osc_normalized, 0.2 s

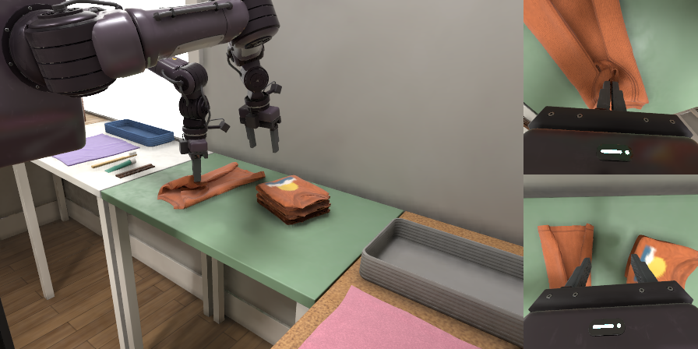R 644 -117 142, 24 0 -97, 8 -100 2, 70. L 493 12 54, 0 0 -100, -52 -85 0, 3. Base. Camera -192 -777 482, 72 58 -38, 63 -78 2

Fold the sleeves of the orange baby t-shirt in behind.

[0.000, 0.000, 0.000, 0.000, 0.000, 0.000, -0.26, -0.033, -0.045, -0.058, -0.002, 0.001, -0.119, 1.00, 0.000, 0.000, 0.000]
